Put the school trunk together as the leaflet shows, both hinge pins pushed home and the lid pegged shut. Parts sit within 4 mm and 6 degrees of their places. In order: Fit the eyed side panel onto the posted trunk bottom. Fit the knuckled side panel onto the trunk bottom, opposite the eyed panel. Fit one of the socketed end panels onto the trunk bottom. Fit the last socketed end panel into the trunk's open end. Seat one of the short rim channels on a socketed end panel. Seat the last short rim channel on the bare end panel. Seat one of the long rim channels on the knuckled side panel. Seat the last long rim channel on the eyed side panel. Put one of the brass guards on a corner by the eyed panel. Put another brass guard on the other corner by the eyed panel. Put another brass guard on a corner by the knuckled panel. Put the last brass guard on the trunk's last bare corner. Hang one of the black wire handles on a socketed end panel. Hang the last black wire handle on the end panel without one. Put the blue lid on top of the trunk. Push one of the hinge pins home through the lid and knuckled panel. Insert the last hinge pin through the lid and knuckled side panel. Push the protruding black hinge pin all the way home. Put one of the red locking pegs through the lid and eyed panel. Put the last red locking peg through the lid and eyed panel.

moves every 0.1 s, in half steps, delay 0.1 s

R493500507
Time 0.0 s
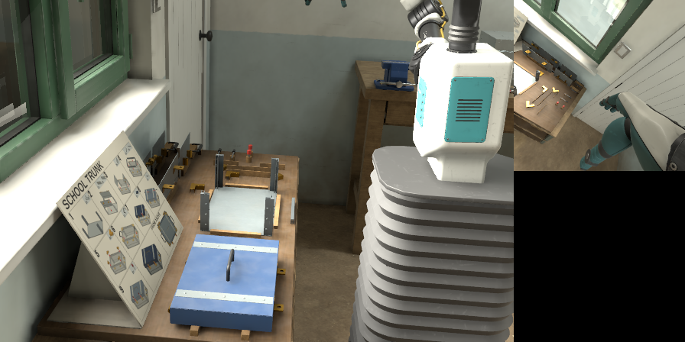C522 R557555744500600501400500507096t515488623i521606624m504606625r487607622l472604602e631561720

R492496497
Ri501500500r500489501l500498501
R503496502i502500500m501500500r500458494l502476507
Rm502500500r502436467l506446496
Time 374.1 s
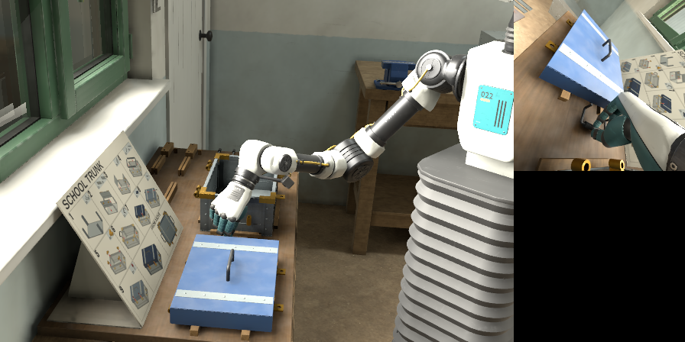C522 R488681573480598506461498408000t514536625i517549623m507544566r490538559l479538554e572649634

R503472499
R503472499
hold
hold
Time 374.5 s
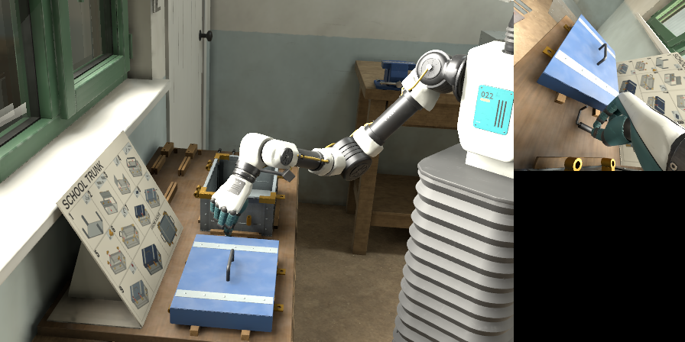C522 R489677573480598506461498408000t514536626i517549623m507544566r490537559l479537554e571648634

R502496501
hold
R503496499
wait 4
R503496499500502500500
R503496499498508499500
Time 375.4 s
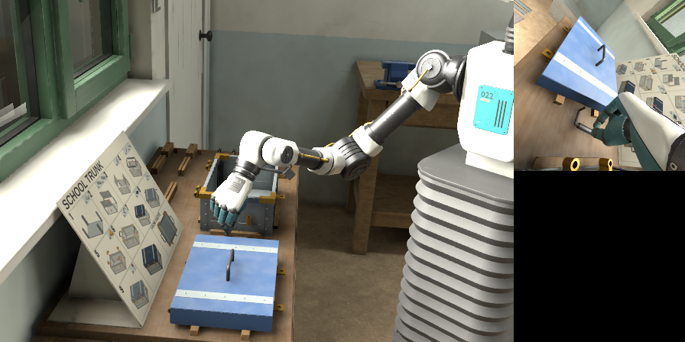C522 R489676573480598506461498408000t514537626i517549623m507544566r490537559l479537554e571648634

R502498497497518498500
R500498496496528495500
R500498493496534495500
R500498493494538494500
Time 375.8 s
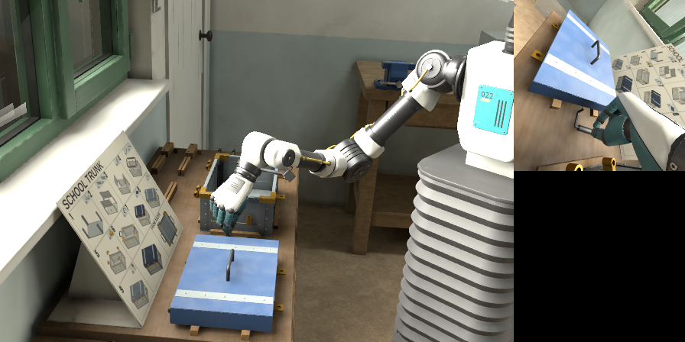C522 R488676572484599506446497416000t514537626i517549623m507544566r490537559l479537554e573649631

R500500493494538494500
R501500494494540494500
R501498494494540494500
R501498494494540494500
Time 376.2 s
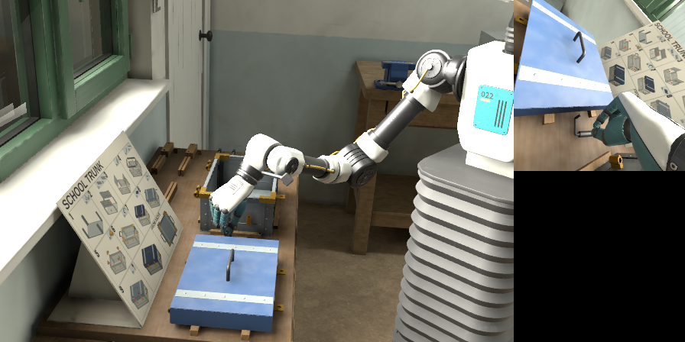C522 R488677571489599506428496430000t514537626i517549623m507544566r490537559l479537554e574650628

R500498493494540494500
R500498493496540495500
R500498493494540494500
R499498494494538494500
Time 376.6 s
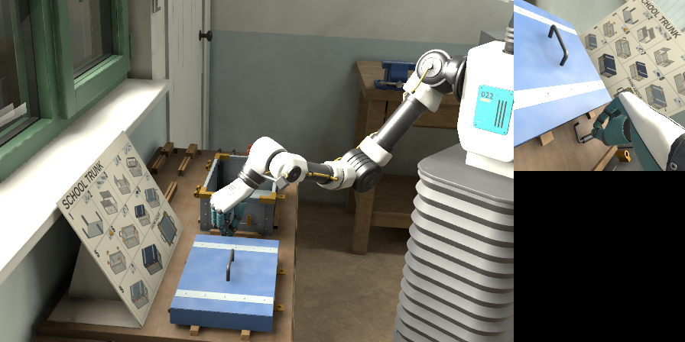C522 R488677569495600504412497452000t514537626i517549623m507544566r490537559l479537554e576652622

R499500494494538494500
R502512497496532495500
R504524498497526498500
R503526499498520499500
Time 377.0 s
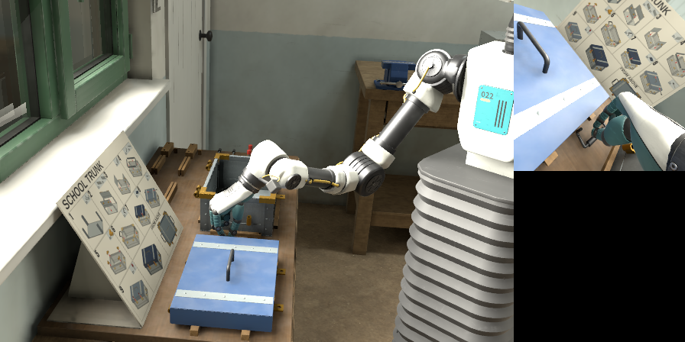C522 R488680568499600501403500475000t514537626i517549623m507544566r490537559l479537554e578652615

R504520500498514499500
R514510500
R526502500500502500500
R537498502
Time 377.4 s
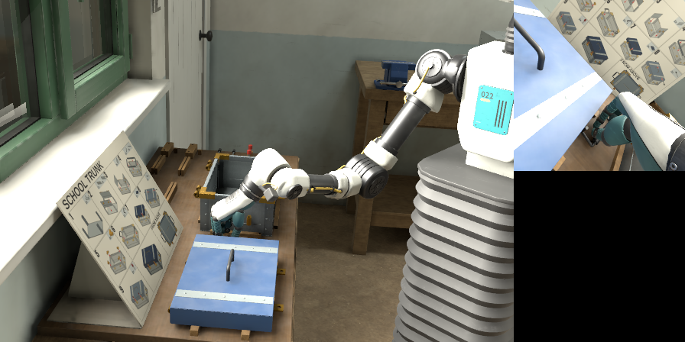C522 R489683568500600500402500482000t514537625i517549623m507544566r490537559l479537554e579653614

R543496503
R543496506
R543496503
R543498503
